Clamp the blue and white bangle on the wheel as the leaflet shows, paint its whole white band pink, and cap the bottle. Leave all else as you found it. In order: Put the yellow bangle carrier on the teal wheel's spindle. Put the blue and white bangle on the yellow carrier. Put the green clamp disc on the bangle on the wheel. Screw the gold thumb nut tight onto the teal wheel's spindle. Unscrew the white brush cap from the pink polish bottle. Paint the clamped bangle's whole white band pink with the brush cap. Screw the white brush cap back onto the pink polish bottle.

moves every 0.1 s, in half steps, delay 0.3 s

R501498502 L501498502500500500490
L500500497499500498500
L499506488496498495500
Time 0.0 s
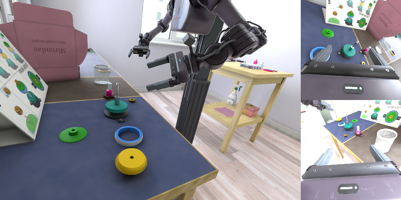C524 R485538511488534407401507516110e530481634 L503533376411543515496459591110e611493424

L496514474495494489500
L492520459494492485500
L490526445490490480500
L489534434488486474500
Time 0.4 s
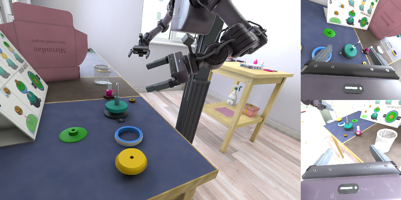C524 R485538511488534407401507516110e530481634 L502535374412546513494461592108e610493423

L490534428489484471500
L490532425490484470500
L493532426492484469500
L497530428493482470500
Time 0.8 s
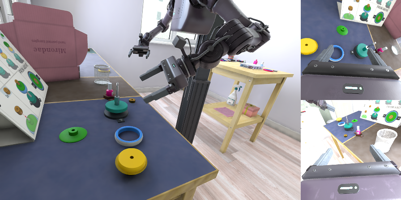C524 R485538511488534407401507516110e530481634 L500542361420561502480470593100e606491415

R502500503 L500528428493482470500e449478453
L502528432496482471500
L506530436498482470500
L508534440499482471500
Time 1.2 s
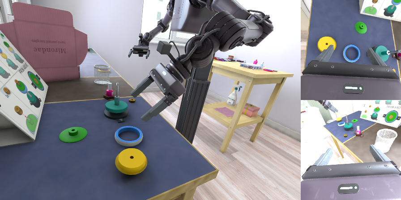C524 R485538511488534407401507516110e530481634 L498549344437577489462482591100e597485403

L508536447500482473500
L508540460500484476500
L506538474500488483500
L503534488501492487500
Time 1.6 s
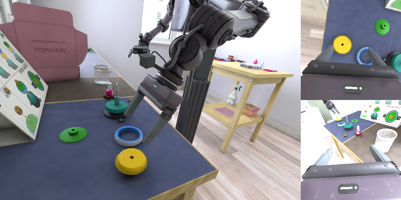C524 R485538511488534407401507516110e530480634 L499557329458589482447493585100e583479393

L500524497500494493500
L500514500
hold
L501500504
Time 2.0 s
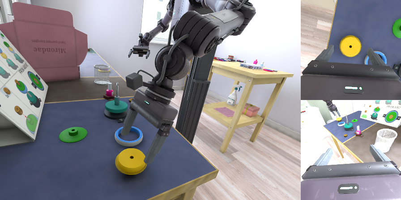C524 R485538511488534407401507516110e530480634 L499566323471593479440499580100e569479390

hold
hold
hold
hold
L502496503
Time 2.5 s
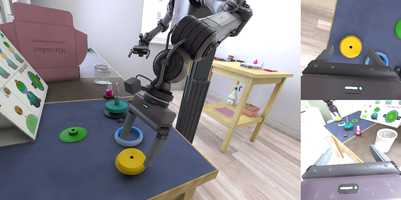C524 R485538511488534407401507516110e530480634 L499567323472593478439500579100e567480391

L504494505
L504494505
hold
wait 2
L501502502
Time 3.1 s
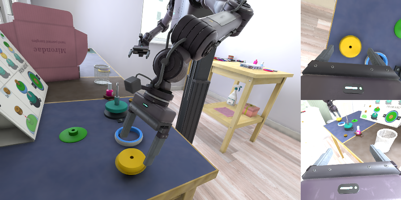C524 R485538511488534407401507516110e530480634 L499567323472593478439500579100e568480391

L501508502
L498518501
L496528498
L496532498
L496532498
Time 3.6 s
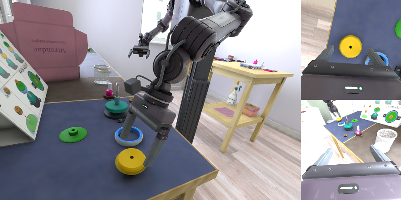C524 R485538511488534407401507516110e530480634 L499568323472593478439500579100e567480391

L497528500
L498520501
L501512502
L501504502
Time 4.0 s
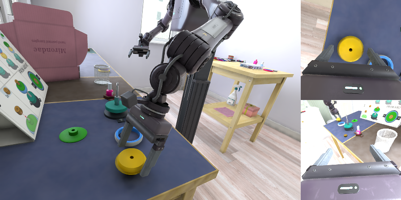C524 R485538511488534407401507516110e530480634 L498575322472593479439500579100e561483392

hold
L502498503
L502498503500500500476
hold
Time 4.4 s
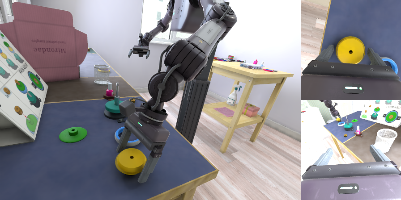C524 R485538511488534407401507516110e530480634 L498579322472593479439500579100e557485393

hold
hold
hold
hold
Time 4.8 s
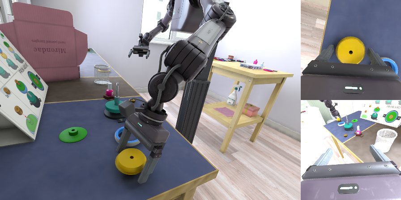C524 R485538511488534407401507516110e530480634 L497579322472593479439500579100e557485393

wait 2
L502494503500500500494
L502488503
L502480503
L504474505
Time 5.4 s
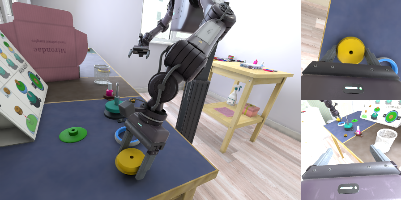C524 R485538511488534407401507516110e530480634 L497579322472594479439500579079e557485393

L500462510
L497452520500502500500e534492495
L491446539500504500500
L484442556500506500500
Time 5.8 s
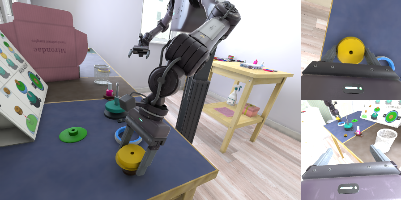C524 R485538511488534407401507516110e530480634 L497575322472594479439500579079e560483392

L478444575500506500500
L475448588500506500500
L473454596500508500500e529500506
L469456597501508502500
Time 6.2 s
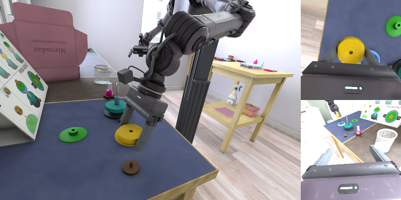C524 R485538511488534407401507516110e530480634 L494563331471594479442500581079e570480391

L469458597501506502500
L471458596500506500500
L472456594502508499500
L472452594503508500500
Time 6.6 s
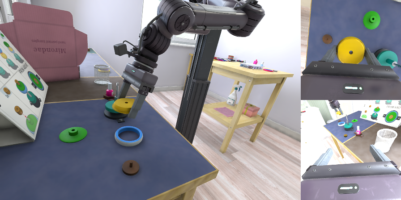C524 R485538511488534407401507516110e530480634 L488553352470593481446500584079e578479392

L469452594501508502500e478476484
L470460591500508500500e467450472
L474476583500506500500e464450474
L479494570500504500500e467484489
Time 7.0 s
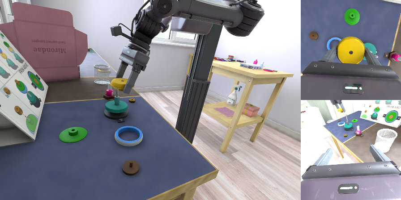C524 R485538511488534407401507516110e530480634 L481544373469593483450500587079e577479392

L486510549502504499500
L492520530
L496518515501502502500
L501512504
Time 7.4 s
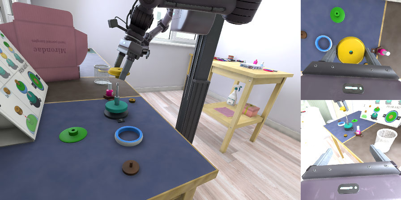C524 R485538511488534407401507516110e530480634 L475540390469593483454501589079e570471387

hold
hold
hold
L501498502
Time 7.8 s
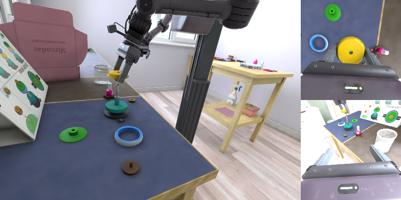C524 R485538511488534407401507516110e530480634 L474544392468594484455500589079e569474388

L500500500
L502502499
L502504499
L503506500
L503510500
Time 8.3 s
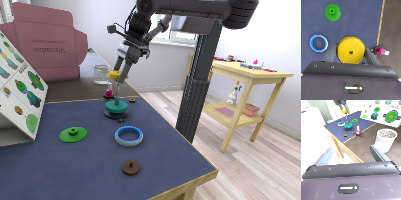C524 R485538511488534407401507516110e530480634 L474544392468594484455500589079e569475388

L503518500
L501522502
L501528502
L503534500
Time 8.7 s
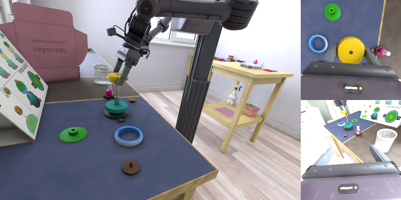C524 R485538511488534407401507516110e530480634 L474546392468594484455500589079e569475389

L504538502
L501534502
L501528502
L501520502
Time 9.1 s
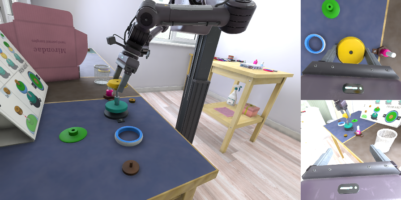C524 R485538511488534407401507516110e530480634 L474554392469594484455500589079e569478390

L503514500
L504506502
L501500502
L501498502
